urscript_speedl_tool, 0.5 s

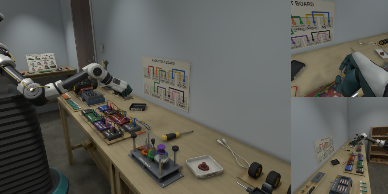R -134 331 1076, 9 86 50, 99 0 -17, 8, tips 18 30 107, 18 63 108, 6 44 74, -10 40 66, -21 39 60. Base. Camera 533, -1 31 95, 100 3 0

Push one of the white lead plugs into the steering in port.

speedl(in_tool([0.000, 0.000, 0.001, 0.00, 0.00, 0.00]), a=5)
rq_move(233)
set_thumb([0.000, 0.000, 0.000])
set_index([0.000, 0.000, 0.000])
set_middle([0.000, 0.000, 0.000])
set_ring([0.000, 0.000, 0.000])
set_little([0.000, 0.000, 0.000])
set_base([-0.014, -0.084, 0.052])
